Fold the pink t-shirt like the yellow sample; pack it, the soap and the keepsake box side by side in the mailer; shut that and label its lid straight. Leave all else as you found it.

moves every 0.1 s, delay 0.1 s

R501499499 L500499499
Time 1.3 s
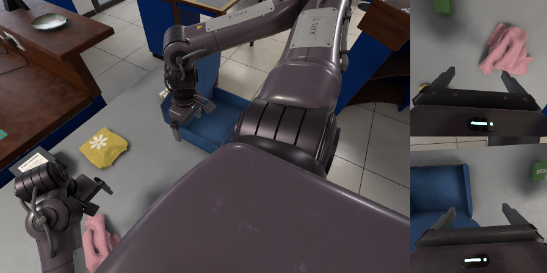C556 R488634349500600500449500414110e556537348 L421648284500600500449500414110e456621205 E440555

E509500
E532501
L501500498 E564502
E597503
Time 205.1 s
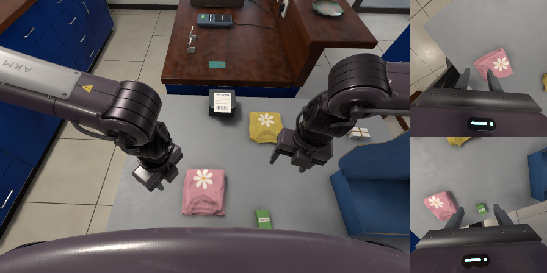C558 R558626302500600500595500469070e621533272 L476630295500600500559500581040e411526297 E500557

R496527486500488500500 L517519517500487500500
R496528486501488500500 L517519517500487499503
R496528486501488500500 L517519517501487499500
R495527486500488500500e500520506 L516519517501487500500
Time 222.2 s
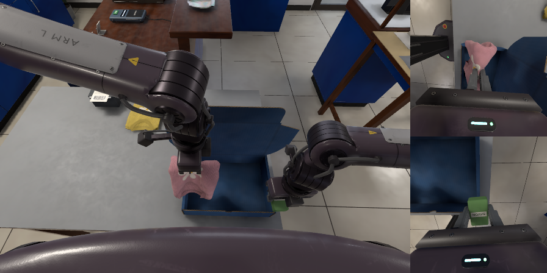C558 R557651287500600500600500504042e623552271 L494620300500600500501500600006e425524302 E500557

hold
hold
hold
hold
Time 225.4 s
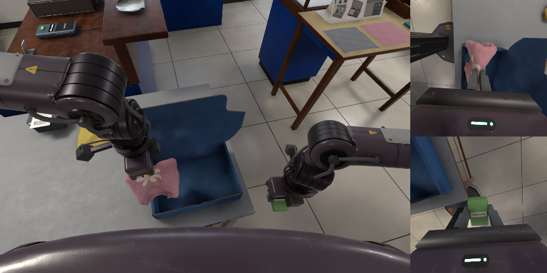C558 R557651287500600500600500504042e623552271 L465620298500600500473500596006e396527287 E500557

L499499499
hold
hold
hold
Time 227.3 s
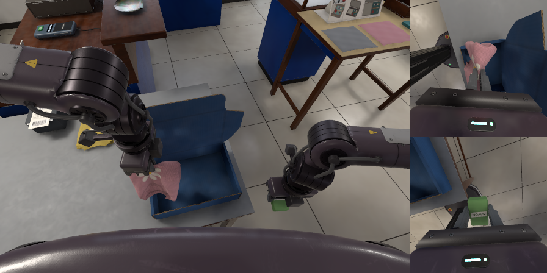C558 R557650287500600500600500504042e623552271 L467618299500600500502500600006e399523287 E500557

L503497500501512500500
L503497500500512500500
L503497500500512500500e504495501
L502497500500511500500
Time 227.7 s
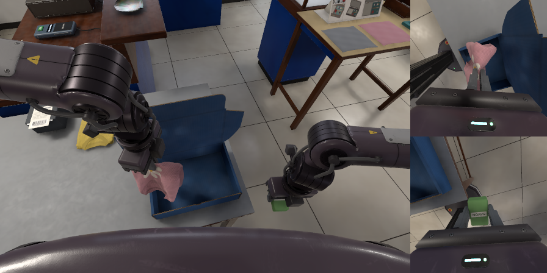C558 R557650287500600500600500504042e623552271 L469616300500600500522500598005e400522288 E500557

L502497500500511500500
L502497501500512500500
L502498501500512500500
L502500500500512500500
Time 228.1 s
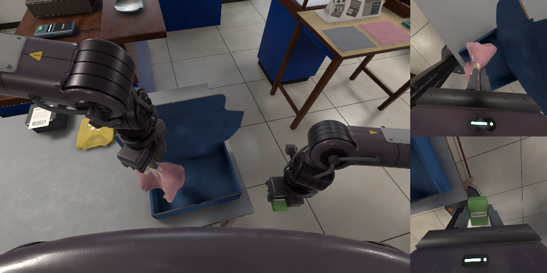C558 R557650287500600500600500504042e623552271 L470615300500600500536500593005e402520288 E500557

L501501500501512500500
L501502501501511500500
L501503501501511500500
L501503501501512501500e507497504
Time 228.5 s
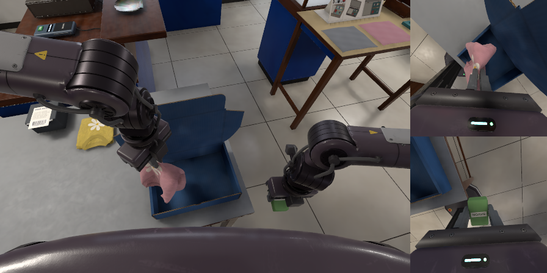C558 R557650287500600500600500504042e623552271 L471616301500600501555500584005e403520289 E500557

L501503500501512501500
L501503500501512500500
L500503500501512500500
L500502501501511501500
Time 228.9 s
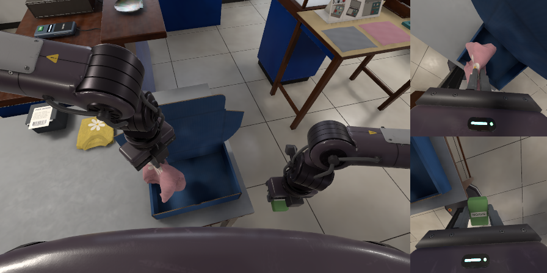C558 R557651287500600500600500504042e623552271 L471618302499600502569499572005e405519290 E500557

L500502501501511501500
L501503501500512500500
L501503501500512500500
L501503501501512500500
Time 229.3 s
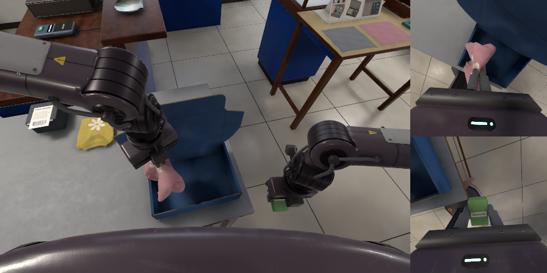C558 R557651287500600500600500504042e623552271 L472619303498600503579499561005e406519291 E500557

L501503500501512500500
L500503500501511501500
L500503501501511501500
L501503501501512500500
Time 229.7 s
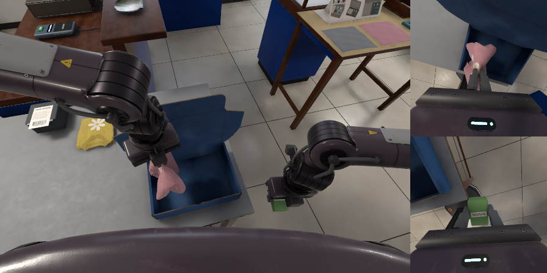C558 R557651287500600500600500504042e623552271 L472620303498600504590500544005e407520292 E500557

L501503501501512500500
L500507500501510500500
L501512500500508500500
L501517500500505500500
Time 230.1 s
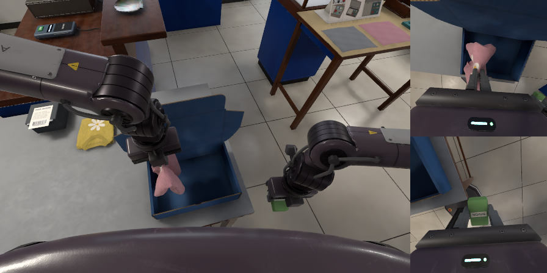C558 R557651287500600500600500504042e623552271 L473622304499600506596500529005e408521293 E500557

L500519499
L500516499501501500500
L500512499
L500506499
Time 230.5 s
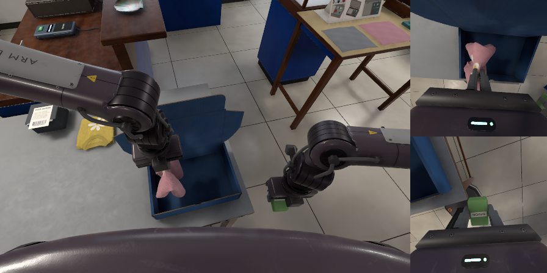C558 R557651287500600500600500504042e623552271 L473630305499600506597500523005e410525296 E500557

hold
hold
hold
hold
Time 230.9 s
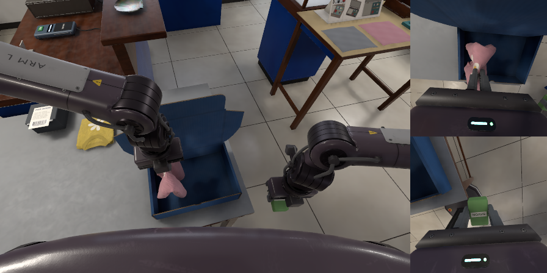C558 R557651287500600500600500504042e623552271 L474632305499600506597500523005e411526297 E500557

hold
hold
hold
hold
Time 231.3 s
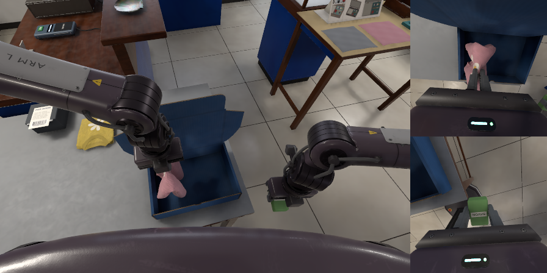C558 R557651287500600500600500504042e623552271 L474632305499600506597500523005e411526297 E500557

hold
hold
hold
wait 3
L498502498
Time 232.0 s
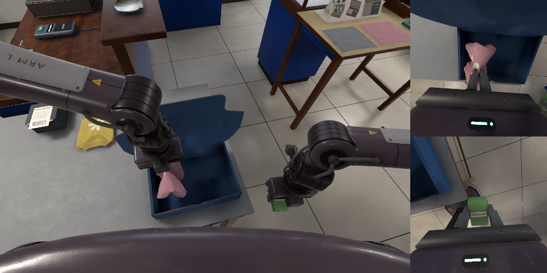C558 R557651287500600500600500504042e623552271 L474632305499600506597500523005e411526297 E500557

L497505498
L495507498501500500500
L493509497
L490509496
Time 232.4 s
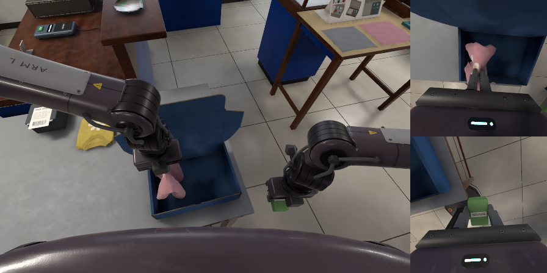C558 R557651287500600500600500504042e623552271 L472635304498600507597500523005e410527297 E500557

L489508496
L493508497
L499508499501500501500
L507507501
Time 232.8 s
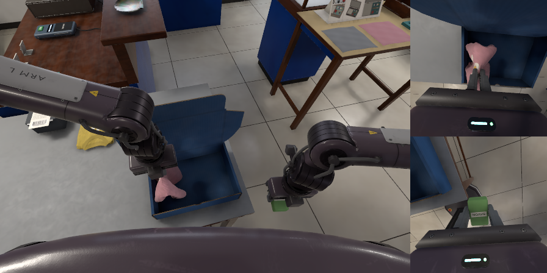C558 R557651287500600500600500504042e623552271 L469638303499600507597500523005e408530297 E500557

L513505502500500502500
L516503503499500502500
L516502503
L515503503500500502500
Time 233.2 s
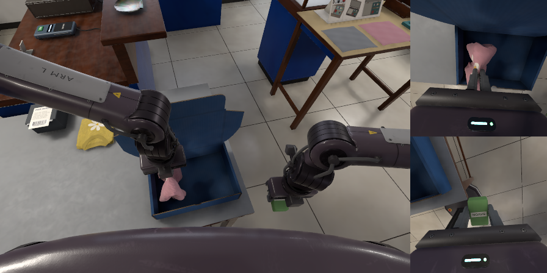C558 R557651287500600500600500504042e623552271 L474641305496600507597502523005e415531301 E500557

L515503502500500502500e525500509
L515504502500500502500
L515504503499501502500
L515505503499501502500
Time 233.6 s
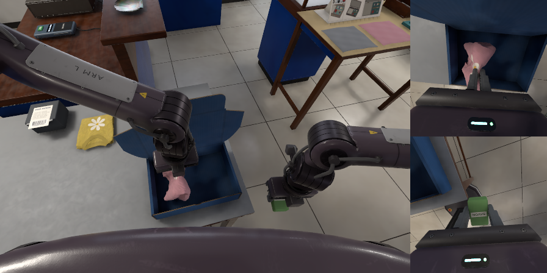C558 R557650287500600500600500504042e623552271 L482643306492600506597506523005e425532305 E500557

L513506503500500502500
L513507502500500502500
L513508502500500502500
L513508502500500503500
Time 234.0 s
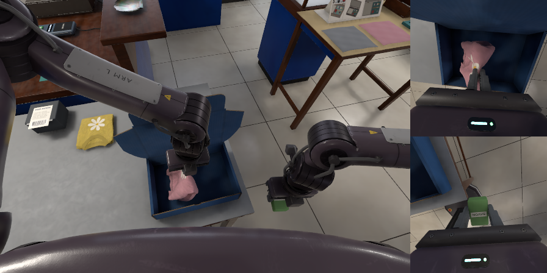C558 R557650287500600500600500504042e623552271 L488646308489599505597510523005e434535307 E500557

L512508502499500503500
L511507502499500502500
L509507501500500501500
L507505501500500501500
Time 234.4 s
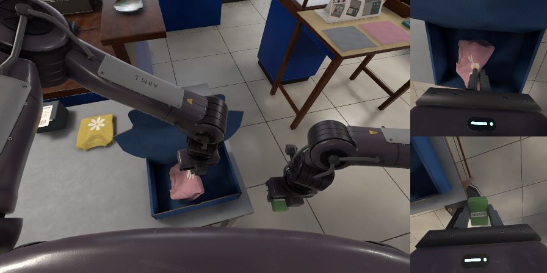C558 R557650287500600500600500504042e623552271 L494650309485599504596514523005e443538309 E500557

L504503501500500501500
hold
hold
hold
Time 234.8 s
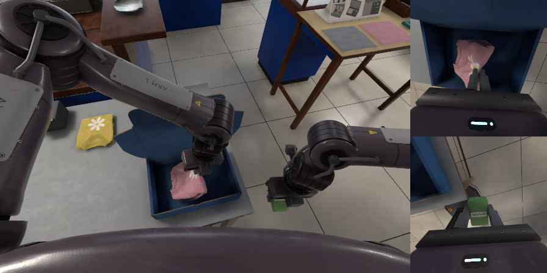C558 R557650287500600500600500504042e623552271 L495651310484599504596515523005e446540309 E500557

hold
hold
L500499499
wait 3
L500502499500500501500
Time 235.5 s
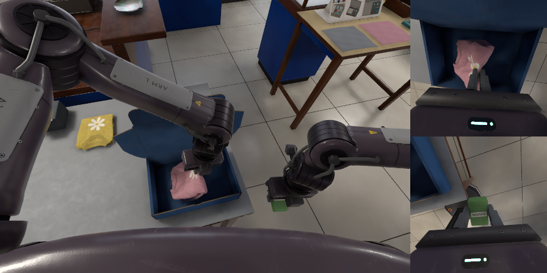C558 R557650287500600500600500504042e623552271 L496651310484599504596515523005e446540309 E500557

L503504500
L506507500500500502500
L507509501499500503500
L509511501499501503500
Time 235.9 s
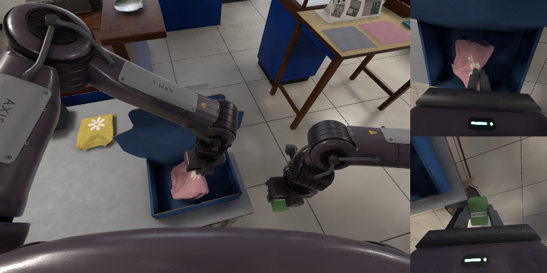C558 R557650287500600500600500504042e623552271 L497653310482598504596517523005e450542309 E500557

L511512502500500503500
L511513502500500503500
L511513501499500503500
L510513502499500504500
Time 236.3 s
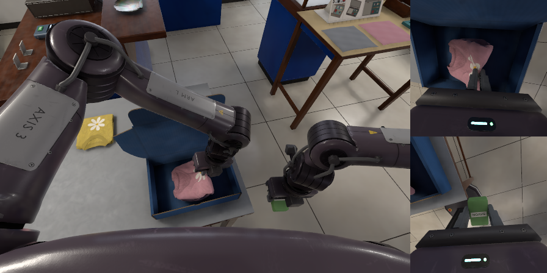C558 R557650287500600500600500504042e623552271 L502659311477597502595522523005e459547308 E500557

L509514502500500504500
L509515501500500503500
L509514501499500503500
L507513501499500503500
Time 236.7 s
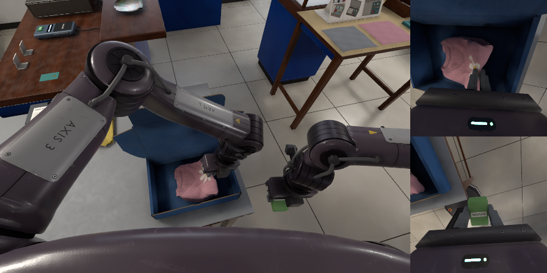C558 R557650287500600500600500504042e623552271 L507665312472596501593527523005e469553306 E500557

L505512501500501502500e513517493
L503509500e508517496
L502506500500500501500e507510495
L500503499
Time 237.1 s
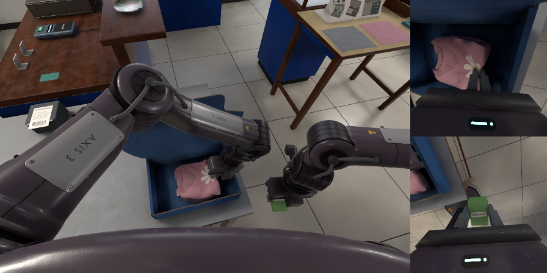C558 R557651287500600500600500504042e622552271 L510671313468595500593531522005e474560303 E500557

hold
hold
hold
hold
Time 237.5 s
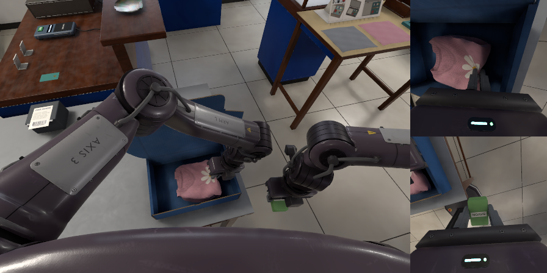C558 R557651287500600500600500504042e622552271 L510672313468595500592532522005e475561302 E500557

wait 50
L501500501500500498500
L502500502501500497500
L502500502501500497500
L503500502501500497500
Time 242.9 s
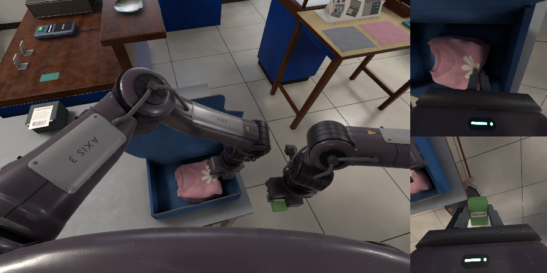C558 R557651287500600500600500504042e622552271 L511672314470595501593529522005e474561303 E500557

L503500503501500496500
L502501502501500496500e493505503
L501500501
hold
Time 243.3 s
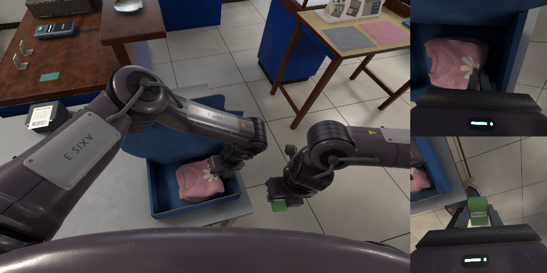C558 R557650287500600500600500504042e623552271 L512672315475597502594524523005e472560304 E500557

hold
hold
hold
L499500499500500500510
L499500499500500500509
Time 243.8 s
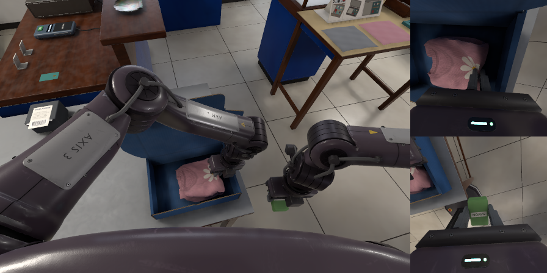C558 R557650287500600500600500504042e623552271 L512672315475597502594524523005e471561304 E500557

hold
hold
hold
hold
hold
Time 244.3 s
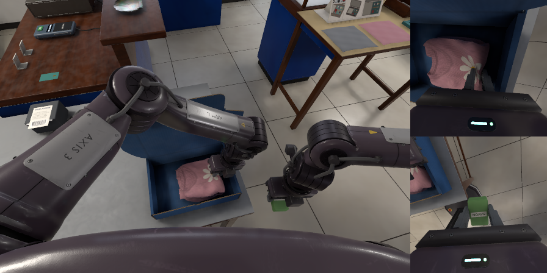C558 R557650287500600500600500504042e623552271 L513672315475597502594524522014e471561304 E500557

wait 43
L499499499500500500514
hold
hold
hold
hold
hold
hold
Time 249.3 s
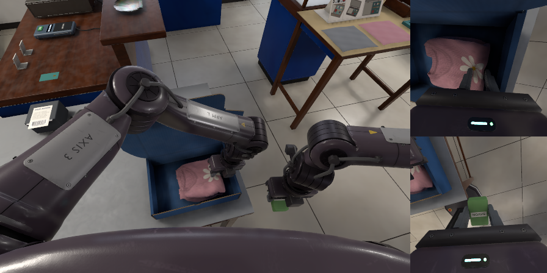C558 R557650287500600500600500504042e623552271 L513672315475597502594524522028e472561304 E500557

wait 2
L500495498
L501490498
L502486499
L502482499501500499500
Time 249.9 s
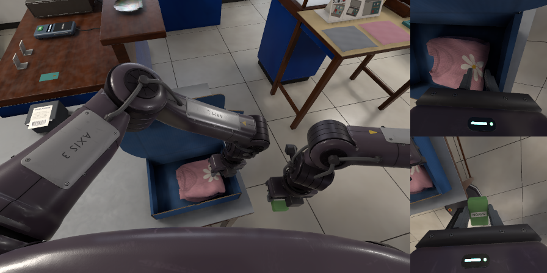C558 R557650287500600500600500504042e623552271 L513670315475597502594524522028e471560304 E500557

L502480499501500497500
L501480499501500496500
L499480499501500495500
L498480499501500494500
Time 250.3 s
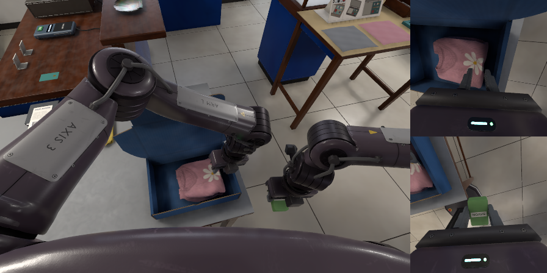C558 R557650287500600500600500504042e623552271 L514661315479598503595519523028e468554306 E500557

L499484499501500494500
L499489499501500496500
L499494499
hold
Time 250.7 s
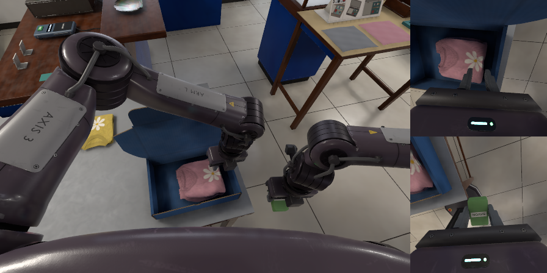C558 R557650287500600500600500504042e623552271 L514655315487599505597512523028e460550308 E500557

hold
hold
hold
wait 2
L498500498
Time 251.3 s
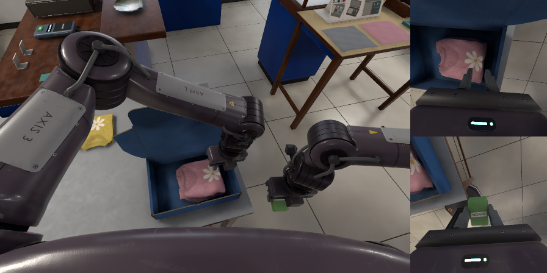C558 R557650287500600500600500504042e623552271 L514655315486599504597512523028e460550308 E500557

hold
hold
hold
L498499499500497499503
L497499499501494499508
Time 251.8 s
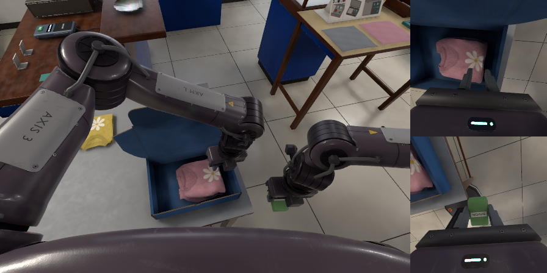C558 R557650287500600500600500504042e623552271 L514655315486599504597512523028e460550308 E500557

L496499498501492499500
L495499498500489499514
L495500498500486498500
L494500497501484498507
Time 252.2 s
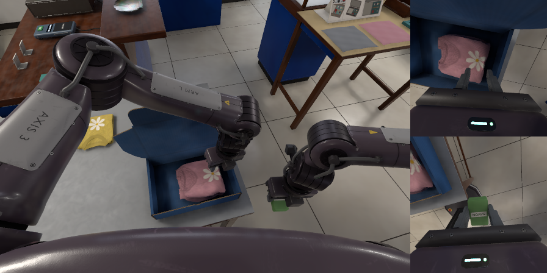C558 R557650287500600500600500504042e623552271 L513655315487599503593511535042e457551309 E500557

L493500497501483498500
L493499498501483498507
L494499498501484498500
L494500497500484498507
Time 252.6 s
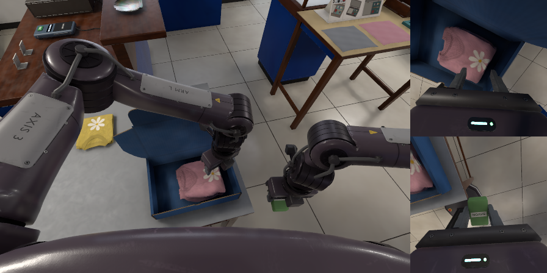C558 R557650287500600500600500504042e623552271 L510655314490599502582507557056e452553309 E500557

L494500497500483498500e490502500
L494499498501483498507
L493499498501483499500
L493500497500484498507
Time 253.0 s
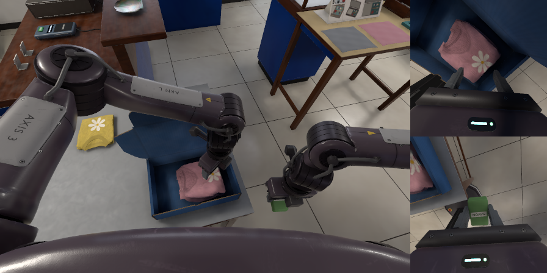C558 R557651287500600500600500504042e623552271 L508656314492600500567505574069e447555309 E500557

L494499498501484498500
L494499498501483498507
L494499498501483498500
L493500498501484498507
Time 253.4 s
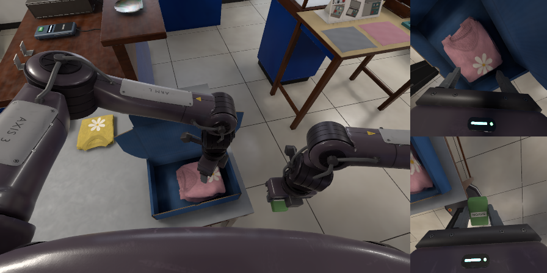C558 R557651287500600500600500504042e623552271 L506656313495600499543503590084e442558309 E500557

L494500497500484498500
L494499498500483498507
L493500498501483499500
L494502498501484499500
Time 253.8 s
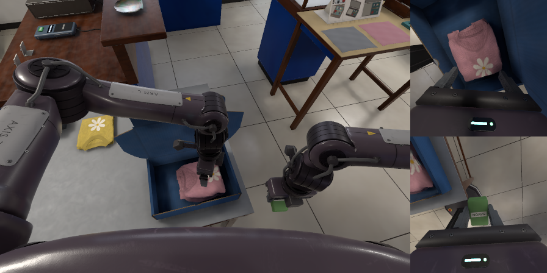C558 R557651287500600500600500504042e623552271 L503656313498600499518501598098e437560308 E500557

L495506498500484499500
L495510498500484499500
L496512498500485499500e498507499
L496512498501487500500
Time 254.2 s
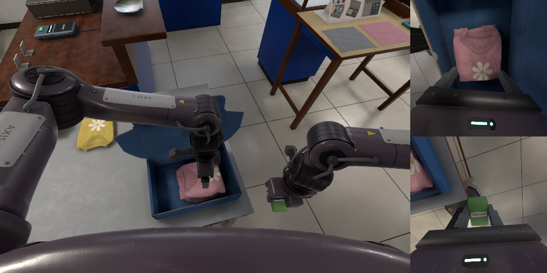C558 R557651287500600500600500504042e623552271 L502658312499600500496500600098e433564307 E500557

L497509498501490500500
L498506499500493500500
L498503499
hold
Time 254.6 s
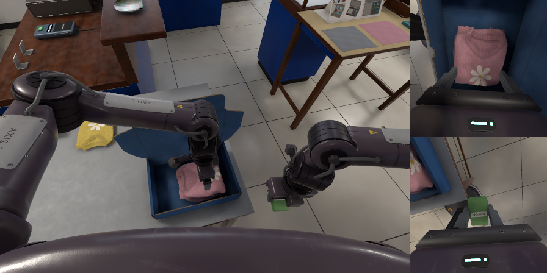C558 R557650287500600500600500504042e623552271 L500663312500600500477500597098e433565307 E500557

hold
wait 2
L500499499
hold
hold
